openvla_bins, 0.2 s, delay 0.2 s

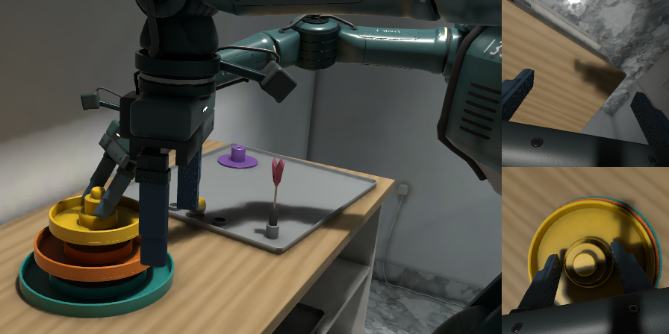R -235 53 955, -51 86 5, -47 -33 82, 56. L -70 49 562, -7 94 33, -13 32 -94, 110. Base. Camera 511, 7 -94 -33

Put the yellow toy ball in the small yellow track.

129 118 125 128 128 128 131 128 128 128 128 128 128 255 128 128 128
